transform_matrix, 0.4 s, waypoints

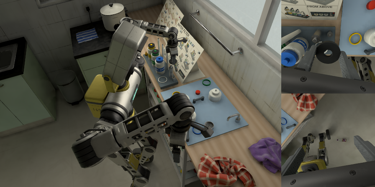R 368 -269 479, 0 0 -100, 0 -100 0, 110. L 217 493 218, 1 -1 -100, 34 -94 1, 50. Base. Camera 412 -639 1158, -26 63 -74, 96 26 -12
right matrix: 1.000 -0.001 0.001 0.368 -0.001 -1.000 0.000 -0.269 0.001 0.000 -1.000 0.479; gripper: 0.110
left matrix: 0.939 0.342 0.008 0.217 0.343 -0.939 -0.007 0.493 0.006 0.009 -1.000 0.218; gripper: 0.050
base: 0.000 0.000 0.000

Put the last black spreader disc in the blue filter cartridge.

left matrix: 0.887 0.462 0.008 0.139 0.462 -0.887 0.002 0.547 0.008 0.002 -1.000 0.225; gripper: 0.044
